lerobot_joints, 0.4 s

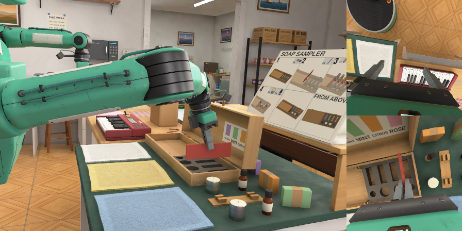R joints 105 21 -104 83 -90 75 -116, 706 -67 114, 30 0 -95, -2 -100 0, 5. L joints 29 122 -14 125 123 -89 23, 339 468 239, 0 0 -100, 0 100 0, 110. Torso joints 455. Base. Camera 255 -931 379, 34 92 -17, 94 -34 5
{"right_j1.pos": 105.3, "right_j2.pos": 21.1, "right_j3.pos": -103.9, "right_j4.pos": 83.3, "right_j5.pos": -90.5, "right_j6.pos": 75.3, "right_j7.pos": -116.3, "right_grip.pos": 4, "left_j1.pos": 28.9, "left_j2.pos": 121.5, "left_j3.pos": -13.5, "left_j4.pos": 124.6, "left_j5.pos": 122.9, "left_j6.pos": -89.0, "left_j7.pos": 22.6, "left_grip.pos": 100, "t1.pos": 455.1, "forward.pos": 0.0, "left.pos": 0.0, "turn_left.pos": 0.0}

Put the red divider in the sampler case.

{"right_j1.pos": 104.8, "right_j2.pos": 10.3, "right_j3.pos": -103.6, "right_j4.pos": 75.9, "right_j5.pos": -89.3, "right_j6.pos": 75.5, "right_j7.pos": -114.2, "right_grip.pos": 2, "left_j1.pos": 28.9, "left_j2.pos": 121.5, "left_j3.pos": -13.4, "left_j4.pos": 124.6, "left_j5.pos": 123.0, "left_j6.pos": -89.1, "left_j7.pos": 22.6, "left_grip.pos": 100, "t1.pos": 454.8, "forward.pos": -0.1, "left.pos": 0.1, "turn_left.pos": 0.0}
